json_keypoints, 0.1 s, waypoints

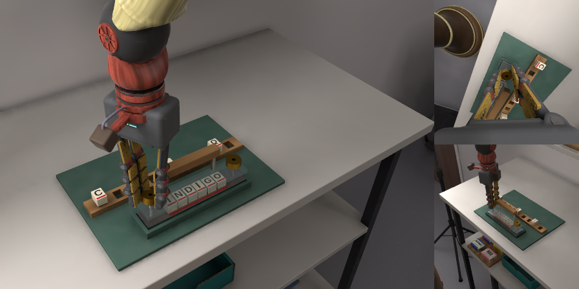R 550 154 77, 0 0 -100, 83 56 0, 25. Camera 69 340 597, 65 -42 -64, -52 -86 3
{"arm": {"points": [549.4, 154.0, 197.3, 531.0, 141.0, 77.3, 568.7, 166.5, 77.4]}}

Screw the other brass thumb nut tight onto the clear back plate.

{"arm": {"points": [549.3, 154.3, 197.2, 530.2, 148.0, 77.0, 569.8, 161.7, 77.3]}}
